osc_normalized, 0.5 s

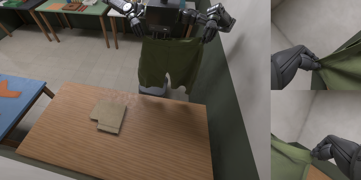R 563 -33 613, 36 57 -74, 78 26 57, 0, tips 12 38 104, 20 37 104, 4 44 107, -11 38 102, -23 40 92. L 532 320 612, 57 -9 -82, -82 0 -57, 0, tips 13 -33 106, 20 -42 106, 2 -40 106, -11 -38 102, -23 -40 92. Base. Camera 1257 163 1045, -53 -21 -82, -31 95 -4

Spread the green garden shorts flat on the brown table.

[0.000, 0.000, 0.000, 0.000, 0.000, 0.000, 1.00, 0.000, 0.000, 0.000, 0.000, 0.000, 0.000, 0.000, 0.000, 0.000, 0.000, 0.000, 0.000, 0.000, 0.000, 0.000, 0.000, 0.000, 0.000, 0.000, 0.000, 0.000, 1.00, 0.000, 0.000, 0.000, 0.000, 0.000, 0.000, 0.000, 0.000, 0.000, 0.000, 0.000, 0.000, 0.000, 0.000, 0.000, 0.000, 0.000, 0.000]
